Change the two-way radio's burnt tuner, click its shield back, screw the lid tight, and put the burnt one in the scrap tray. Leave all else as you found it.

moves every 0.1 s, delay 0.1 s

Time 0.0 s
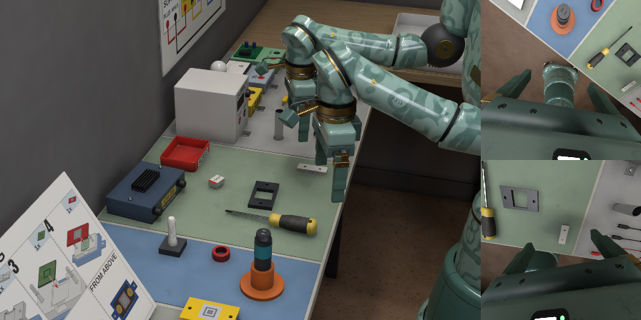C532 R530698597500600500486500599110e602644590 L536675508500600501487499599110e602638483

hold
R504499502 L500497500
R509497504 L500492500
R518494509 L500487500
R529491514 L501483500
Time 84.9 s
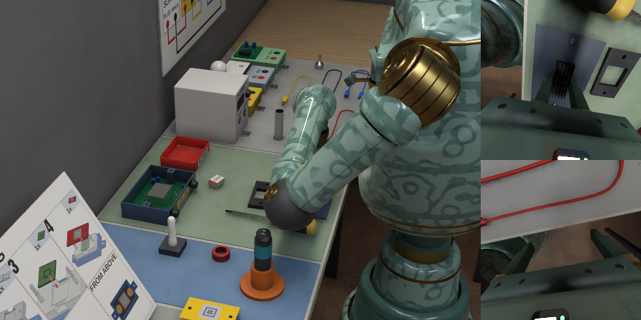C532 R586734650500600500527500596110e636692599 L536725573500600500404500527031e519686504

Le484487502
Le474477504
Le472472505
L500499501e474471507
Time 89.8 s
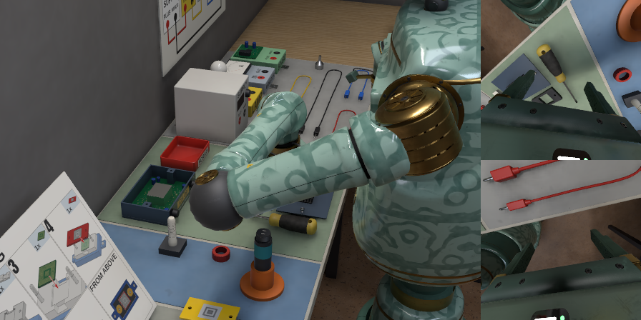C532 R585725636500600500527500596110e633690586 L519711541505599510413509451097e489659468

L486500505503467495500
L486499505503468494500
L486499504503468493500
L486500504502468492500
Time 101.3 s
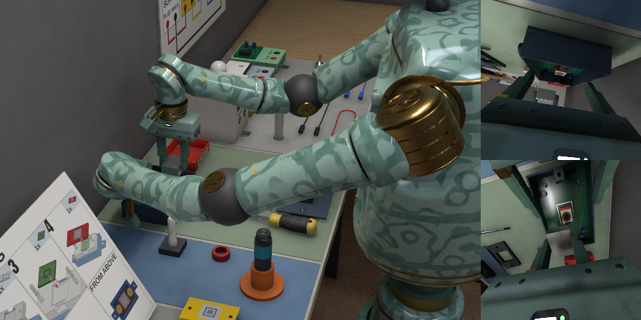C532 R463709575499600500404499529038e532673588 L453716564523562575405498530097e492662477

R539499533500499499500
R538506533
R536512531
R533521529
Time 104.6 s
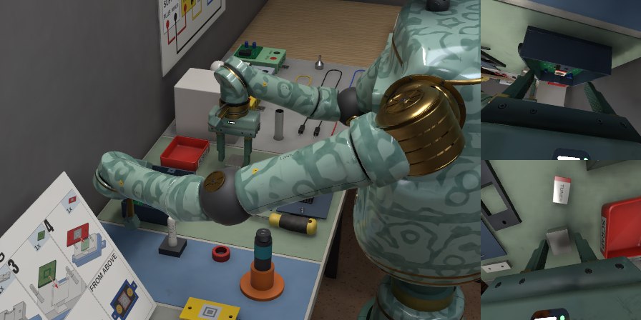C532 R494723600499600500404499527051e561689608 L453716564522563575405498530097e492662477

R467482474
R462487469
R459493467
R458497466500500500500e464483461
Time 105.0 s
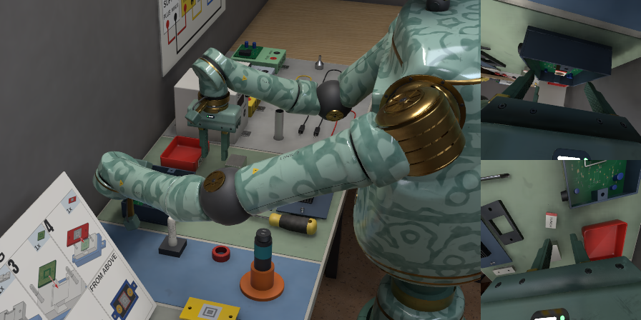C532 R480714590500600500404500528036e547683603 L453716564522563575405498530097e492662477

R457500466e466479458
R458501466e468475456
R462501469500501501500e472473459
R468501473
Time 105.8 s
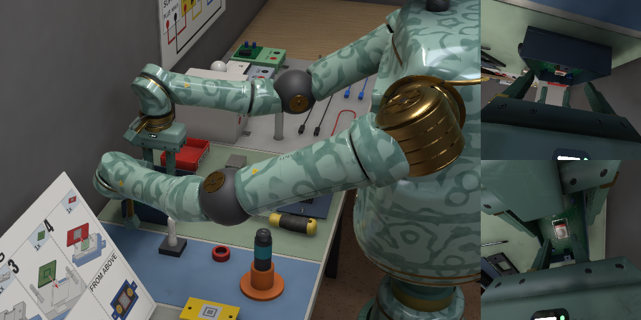C532 R453713567500600501404500529036e525664575 L453716564522562575405498530097e492662476

hold
hold
hold
hold
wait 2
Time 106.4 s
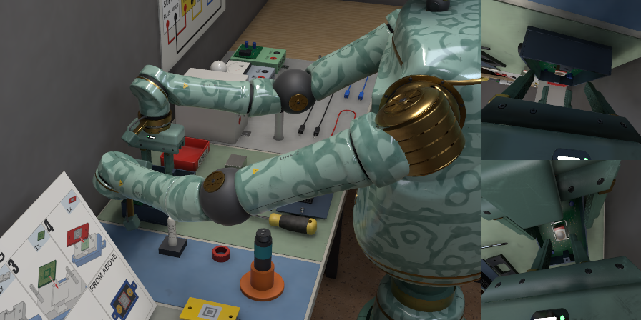C532 R453713566499600501404499529036e525664574 L453716564522562575405498530097e492662476

hold
R499504501
R499508501499500499500
R499513500
R499515500
R500518500
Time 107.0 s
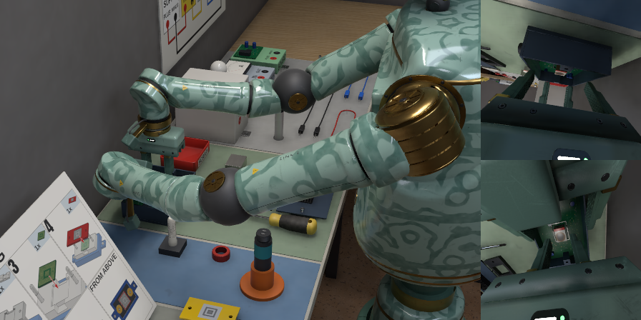C532 R453716566500600500404500529036e525664574 L453716564522562575405498530097e492662476

R499518500
R499515500
R499510500
R499506501
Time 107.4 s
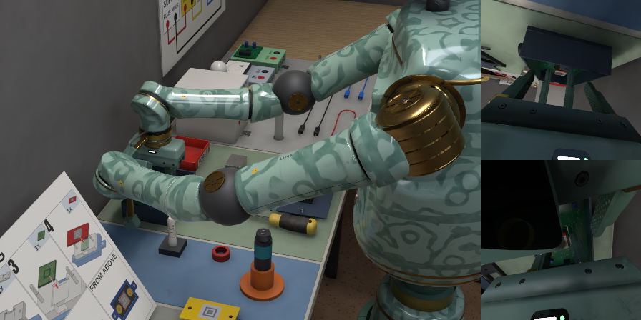C532 R453723566500600500404500529036e525664572 L453716564522562575405498530097e492662476

hold
hold
R499501500500500500464
hold
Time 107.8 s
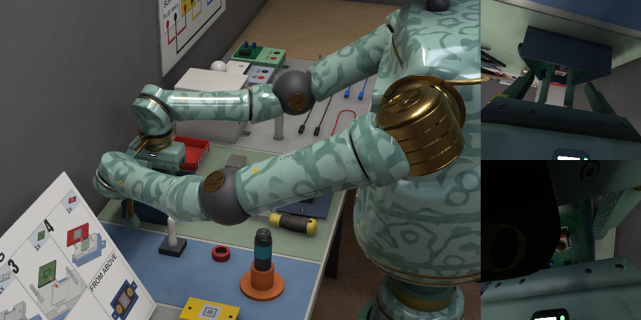C532 R453724566500600500404500529036e525664572 L453716564522562575405498530097e492662476

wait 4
R499500500
R499498500
R499496500
R499494500
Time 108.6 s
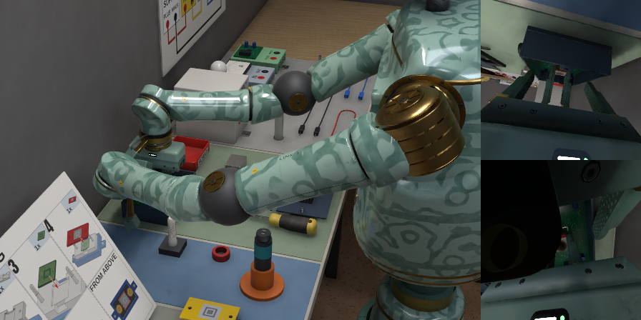C532 R453724566500600500404500529022e525664572 L452716564523562575405498530098e492662476

R499491500
R499487500
R499482500
R499481500
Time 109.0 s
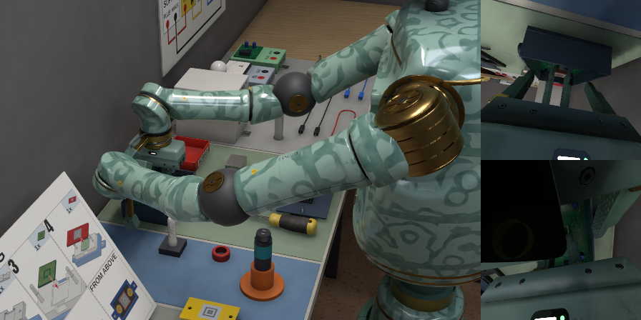C532 R453723566500600500404500529022e525664572 L452716564523562575405499530098e492662476

R499485501
R499488501
R499494501
hold
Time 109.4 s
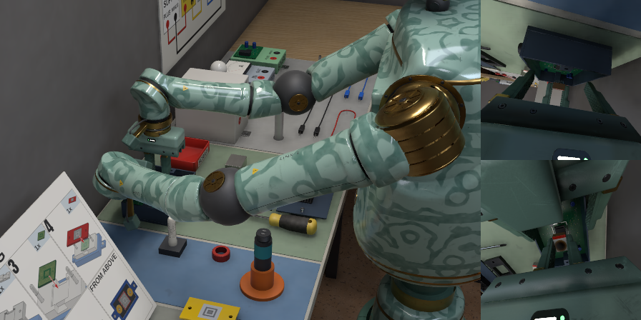C532 R453714566500600500404500529022e525664573 L453716564522562575405498530097e492662477

hold
R503496501e503505506 L501509498
R509492501e507512511 L501505498
R520488501 L501496498
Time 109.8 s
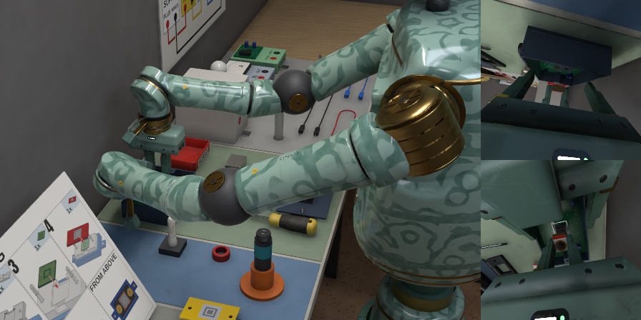C532 R454713566500600500404500529022e525665574 L453716564523563575405499530097e492662476

R531485501 L501484497497500500500
R542488500 L500469495496500501500
R549496500500499499500 L499461492494500501500
R548511500 L497455488492500502500
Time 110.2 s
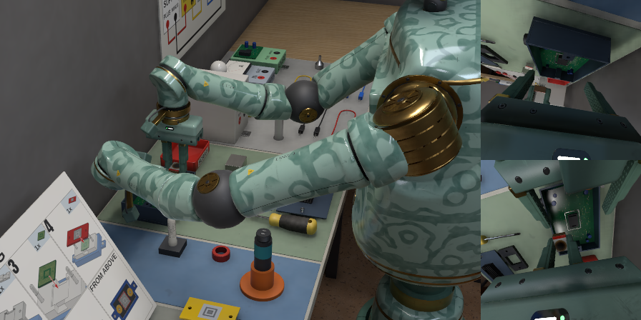C532 R465708567499600500404499529022e533675584 L452710563522566572404500530097e490660471

R542524500e532525518 L496452484490501503500
R532533500 L495449481489501503500
R523536500500499499500 L495448481488500503500
R514531500 L495447481488500504500
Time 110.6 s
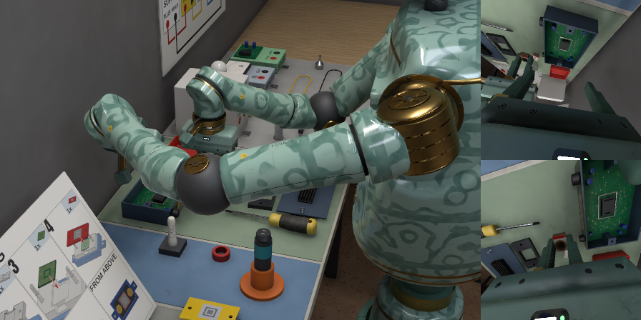C532 R482716567500600500404500528022e546686591 L451691557519576562405500530097e484647464

R507523500 L495447480488500504500
R503514500 L494449479488500503500
R501507500 L494452477487501503500
L492462470487501503500
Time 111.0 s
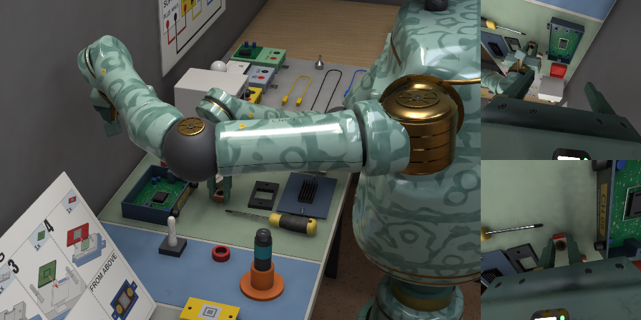C532 R486726567500600500404500527022e553692586 L448669548514586549404499529097e481630461

L490473463488500503500
L487486453488500503500
L485494447488500503500
L485499444487501503500
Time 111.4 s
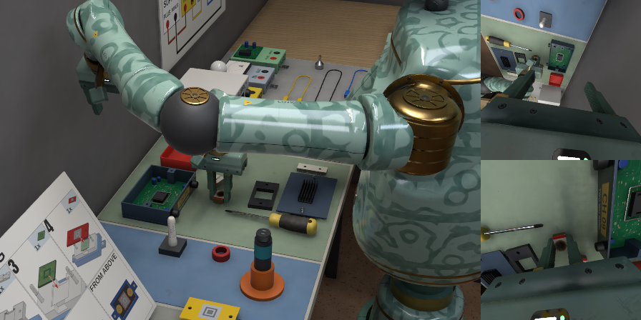C532 R486727567500600500404500527022e553692585 L444657533510594532405500530097e481618457

L484500443487501504500
L484500443488500504500
L485500444488500503500
L486501449489500503500
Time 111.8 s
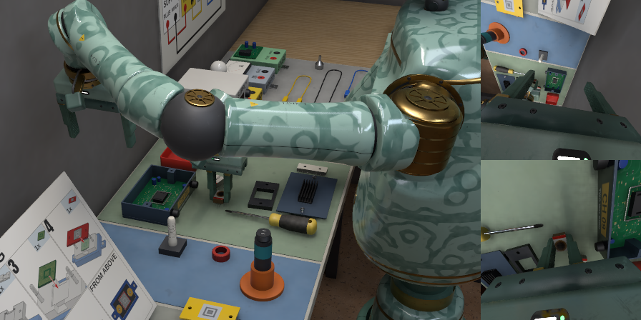C532 R486727567500600500404500527022e553692585 L437657509504599516405499530097e482615447

L488500456490500503500
L491500468492500502500
L494500480495500501500
L497500491
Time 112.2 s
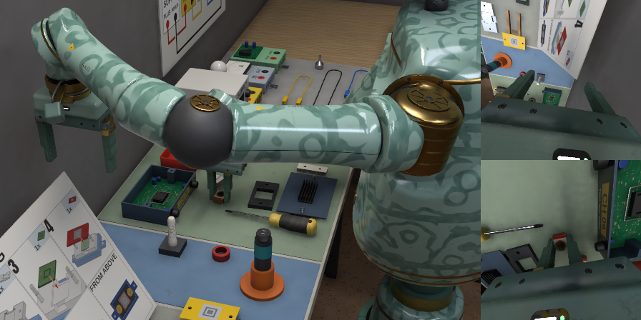C532 R486727567500600500404500527022e553692585 L432657491500600502405500530097e484613441

hold
hold
hold
R500500500
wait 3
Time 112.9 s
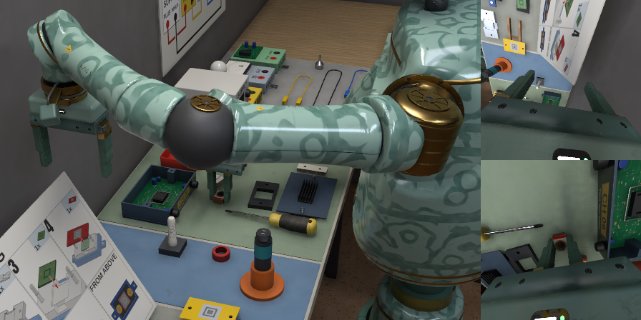C532 R486727567500600500404500527022e553692585 L431657489500600500405500530097e484613440

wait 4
R500500500500500500513
hold
hold
R501499500
hold
R501498500
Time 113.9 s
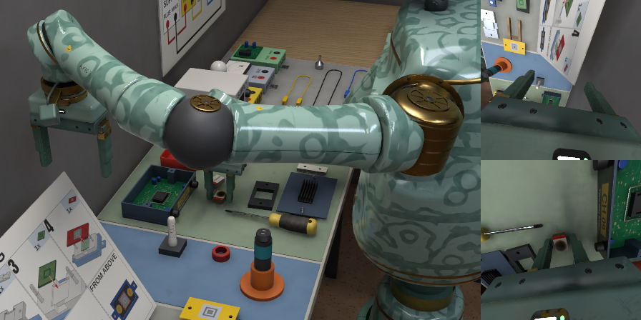C532 R486726567500600500404500527035e553692585 L431657489500600500405500530097e484613440

R500495501
R499491503500501500500
R499488505500504500500
R499486511500507500500
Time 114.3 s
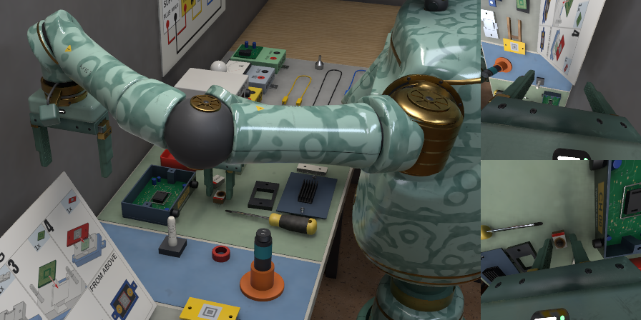C532 R486724568500600500404500529035e552691587 L431657489500600500405500530097e484613440

R498487516500510500500
R496490522500514500500
R496493524500516500503
R497494523500515500500
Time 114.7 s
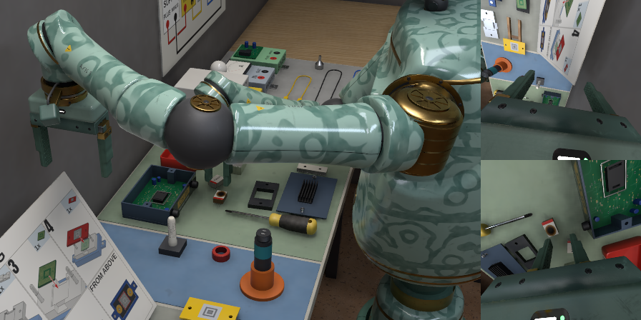C532 R485719575500600500410500544035e551689592 L431657489500600500405500530097e484613440

R497495520500512500500
R498496514500509500500
R499498508501505500500
R500499503501502500500
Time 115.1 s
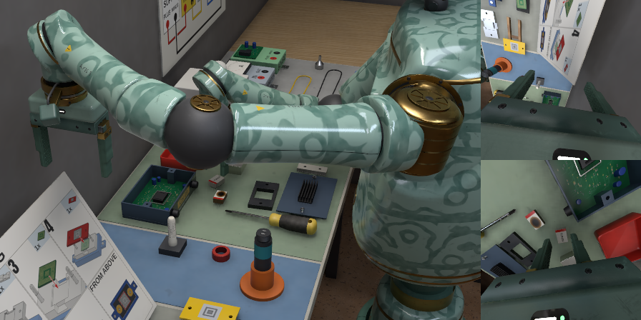C532 R483718582500600500419500558038e550688594 L431657489500600500405500530097e484613440

R500499501500501500500
hold
hold
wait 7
R502499499
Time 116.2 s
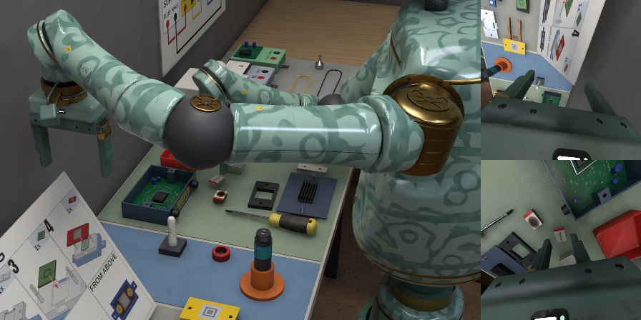C532 R483717583500600500419500559038e550688595 L431657489500600500405500530097e484613440

hold
hold
hold
R501504500
R501509500
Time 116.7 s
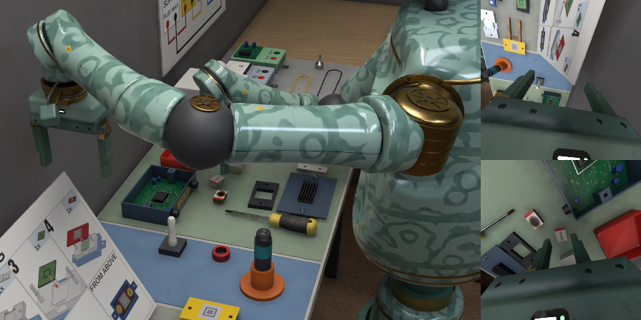C532 R484717582500600500419500559038e550688595 L431657489500600500405500530097e484613440

R502515500e506506490
R501517499e507507488
R501516500
R501512499
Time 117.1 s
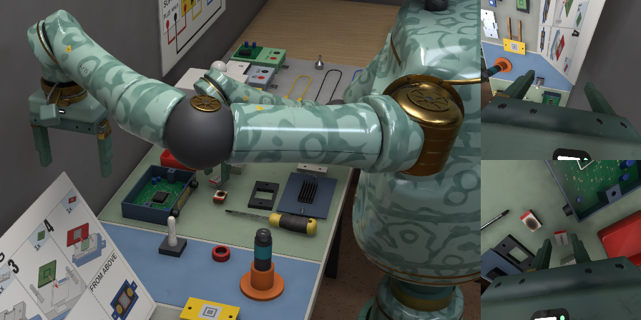C532 R484723583500600500419500559038e552690591 L431657489500600500405500530097e484613440

R501506500
hold
hold
R500499500500500500462
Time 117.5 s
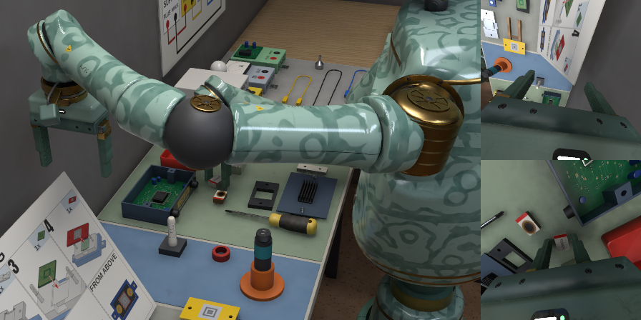C532 R484726582500600500419500559038e553691588 L431657489500600500405500530097e484613440

hold
hold
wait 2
R501496500
R501492500
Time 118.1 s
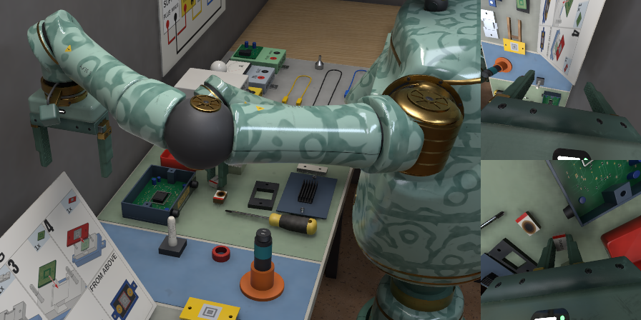C532 R484726582500600500419500559022e553691588 L431657489500600500405500530097e484613440

R500487500
R500484500
R500485500
R500489500
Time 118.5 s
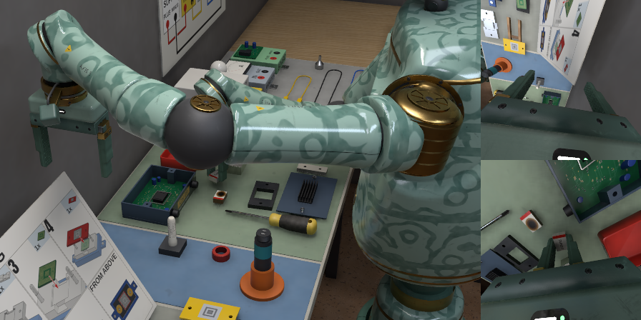C532 R484721582500600500419500559022e552690592 L431657489500600500405500530097e484613440

R501495500500500500500
hold
hold
hold
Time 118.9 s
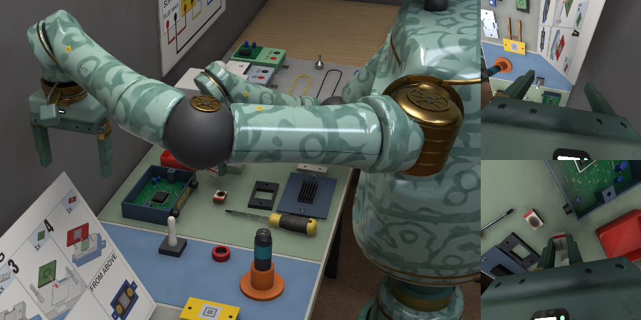C532 R484719582500600500419500559022e551689594 L431657489500600500405500530097e484613440

R497494498500499500500
R494489496500497500500
R487481494500495500500
R481476490500493500500
R472476485500490500500
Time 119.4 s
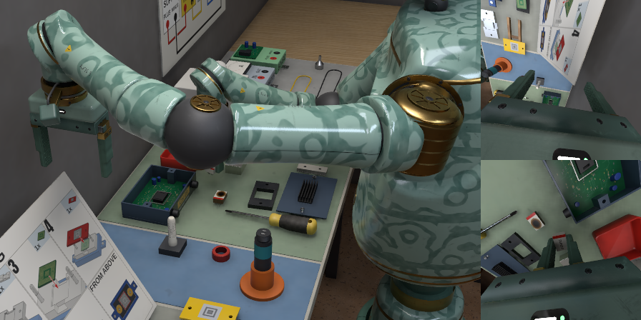C532 R481715581500600500417500556022e547686595 L431657489500600500405500530097e484613440

R465481481500489501500
R461491480500489501500e470476468
R460501479500489501500e473476461
R464510481500489501500e478477462
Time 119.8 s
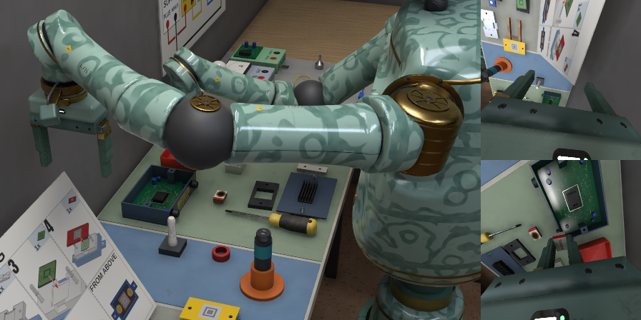C532 R467707574501600500410501543022e534676588 L431657489500600500405500530097e484613440

R470515483500491501500
R479514488500494501500
R488510492500496502500
R495505497
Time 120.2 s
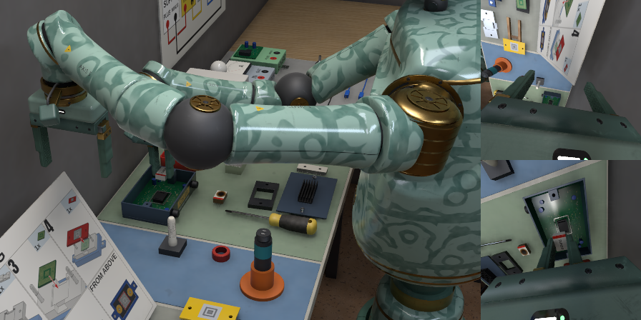C532 R455712567501600500405501531022e526665575 L431657489500600500405500530097e484613440

R499502499
hold
hold
hold
hold
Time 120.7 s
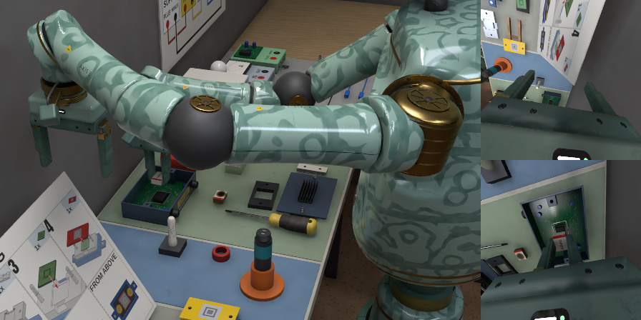C532 R453714566500600500405500530022e525665573 L431657489500600500405500530097e484613440

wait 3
R501504500
R501509500
R500513500
R500515500
R500513499500499500500
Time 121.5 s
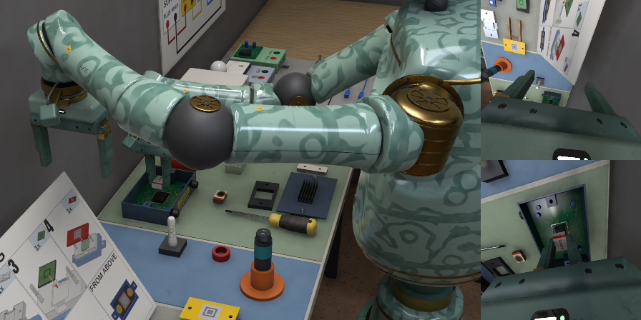C532 R453717567500600500405500530022e526665573 L431657489500600500405500530097e484613440

R501510499
R501505500500500500500
hold
hold
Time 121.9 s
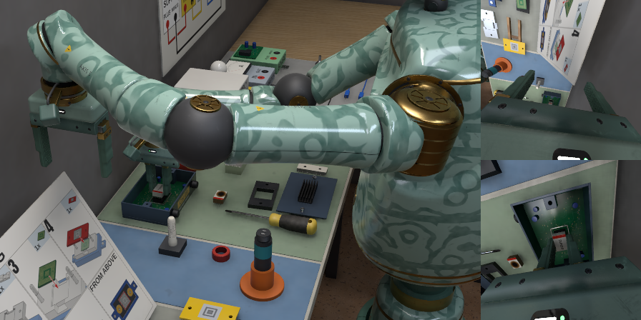C532 R453722566500600500404500529022e526665572 L431657489500600500405500530097e484613440

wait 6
R500500500
hold
R500501500
R500502500
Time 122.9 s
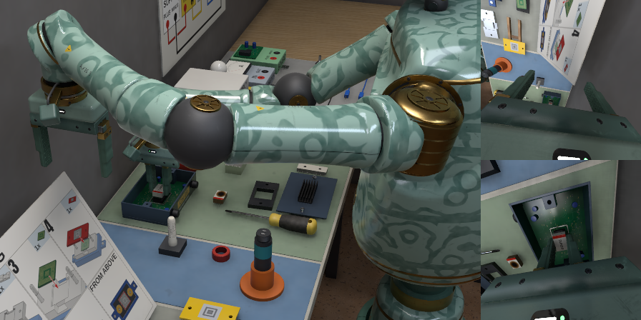C532 R453722567500600500404500529022e525665572 L431657489500600500405500530097e484613440

R500503500
R500504500
R501504500
R501505500
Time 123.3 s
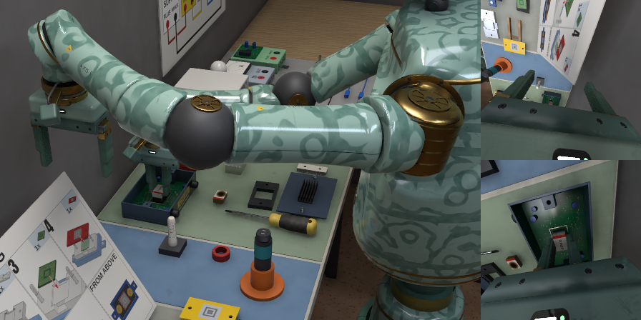C532 R453722567500600500404500529022e525664572 L431657489500600500405500530097e484613440

R501506500
R501507500 L500500500
R501509500
R501510500
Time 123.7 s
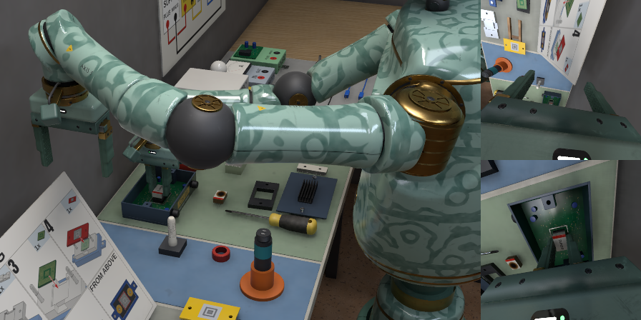C532 R453722567500600500404500529022e525664572 L431657488500600500405500530097e484613440

R501511500
R501512500
R501513500
R501514500
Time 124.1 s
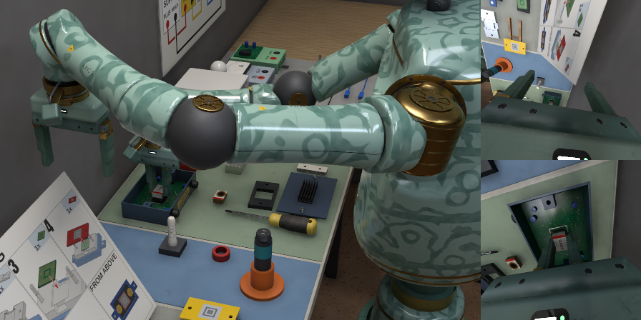C532 R453722567500600501404499529022e525664571 L432657488500600500405500530097e484613440

R501515500
R499501500
hold
hold
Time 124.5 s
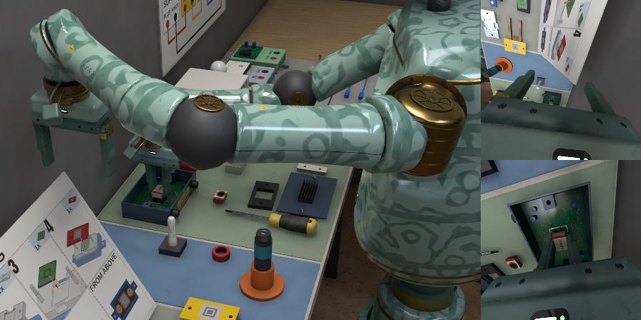C532 R453722567500600501404500529022e525664571 L432657488500600500405500530097e484613440

L501499500
hold
hold
R501500499
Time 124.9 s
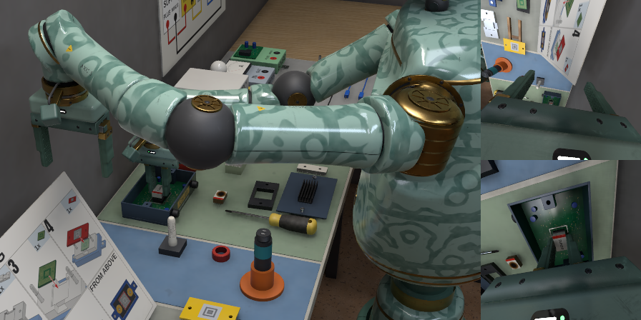C532 R453722567501600500404501529022e525664572 L431657489500600500405500530097e484613440

R501499499
R501498499
R501497499
hold
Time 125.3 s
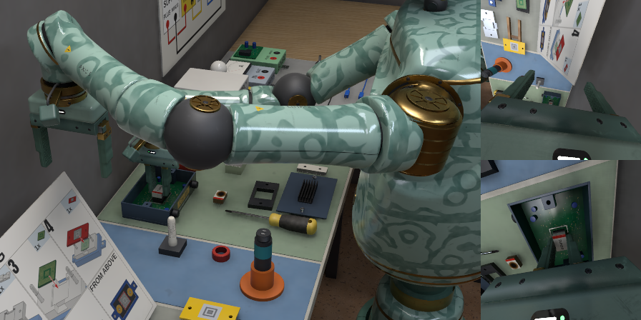C532 R453722567500600500404500529022e525665571 L431657489500600500405500530097e484613440

hold
hold
hold
hold
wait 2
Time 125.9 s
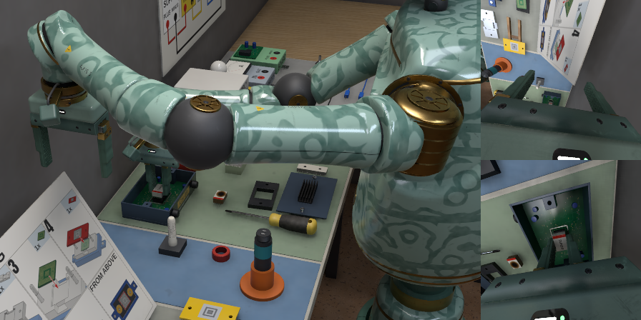C532 R453722566500600500404500529022e525665571 L431657489500600500405500530097e484613440

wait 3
R500501501
R500502501
R501502500
R501503500
R501504500
